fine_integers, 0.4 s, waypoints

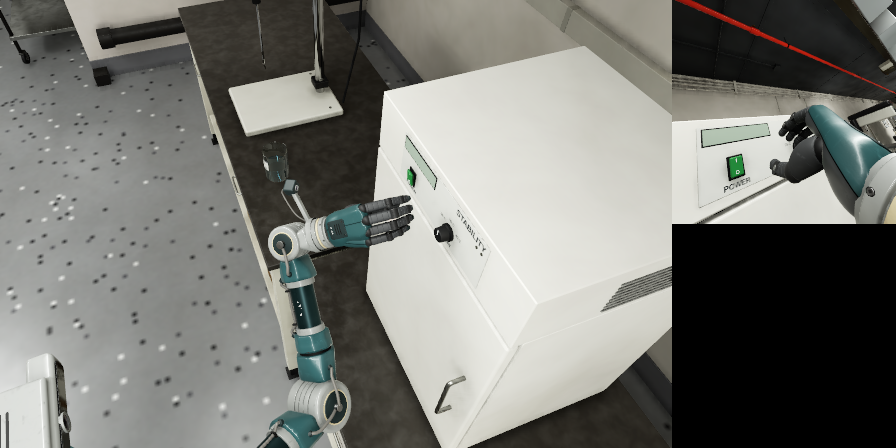R 681 -272 1578, 71 -70 1, -46 -46 76, 39, tips 15 19 124, 21 73 125, 4 73 125, -12 74 122, -28 76 109. Camera 71 -424 2266, 58 26 -77, 42 -91 0
68073,-27207,157794,16866,720,11630,3905,1511,1935,12399,2143,7331,12520,405,7348,12516,-1247,7416,12183,-2761,7620,10934

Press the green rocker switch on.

72195,-23752,158058,16872,755,11656,3921,1528,1943,12402,2139,7295,12513,409,7313,12514,-1244,7425,12179,-2713,7588,10937
